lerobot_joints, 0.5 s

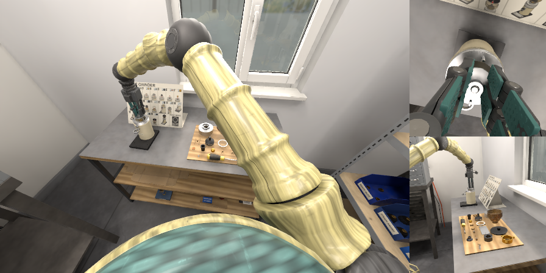R joints 120 -13 33 56 -25 -67 64, 893 180 196, 1 0 -100, -43 -90 0, 21. Torso joints 614. Camera 129 -21 665, 69 -18 -70, -26 -97 0
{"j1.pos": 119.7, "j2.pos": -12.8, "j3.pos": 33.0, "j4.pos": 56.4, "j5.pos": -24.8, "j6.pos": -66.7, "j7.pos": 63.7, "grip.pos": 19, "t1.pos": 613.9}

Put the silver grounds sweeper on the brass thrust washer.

{"j1.pos": 118.7, "j2.pos": -13.0, "j3.pos": 32.3, "j4.pos": 56.9, "j5.pos": -24.8, "j6.pos": -65.2, "j7.pos": 63.9, "grip.pos": 15, "t1.pos": 613.9}
